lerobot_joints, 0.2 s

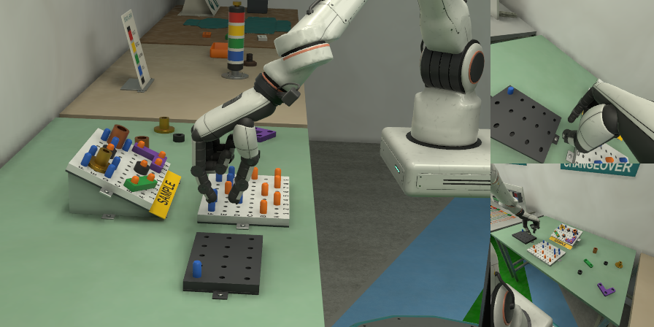R joints -48 29 94 -59 51 71, 575 431 94, -1 -1 -100, 99 -12 -1, 7, tips 21 46 176, 22 86 178, 9 63 103, -14 57 91, -31 56 83. Torso joints 470. Camera 595 1799 591, -4 -95 -31, -100 3 3
{"j1.pos": -48.2, "j2.pos": 29.5, "j3.pos": 93.6, "j4.pos": -58.5, "j5.pos": 51.5, "j6.pos": 71.0, "grip.pos": 5, "thumb_x.pos": 21.1, "thumb_y.pos": 45.9, "thumb_z.pos": 176.5, "index_x.pos": 22.4, "index_y.pos": 86.3, "index_z.pos": 178.1, "middle_x.pos": 8.6, "middle_y.pos": 62.5, "middle_z.pos": 102.7, "ring_x.pos": -13.9, "ring_y.pos": 57.0, "ring_z.pos": 90.5, "little_x.pos": -30.9, "little_y.pos": 56.1, "little_z.pos": 83.4, "t1.pos": 469.7}

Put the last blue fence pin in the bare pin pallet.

{"j1.pos": -50.2, "j2.pos": 35.6, "j3.pos": 84.0, "j4.pos": -56.9, "j5.pos": 53.6, "j6.pos": 67.0, "grip.pos": 5, "thumb_x.pos": 21.2, "thumb_y.pos": 45.4, "thumb_z.pos": 176.5, "index_x.pos": 22.2, "index_y.pos": 86.2, "index_z.pos": 178.0, "middle_x.pos": 8.3, "middle_y.pos": 62.8, "middle_z.pos": 104.0, "ring_x.pos": -13.9, "ring_y.pos": 57.0, "ring_z.pos": 92.8, "little_x.pos": -30.1, "little_y.pos": 55.4, "little_z.pos": 84.5, "t1.pos": 469.7}
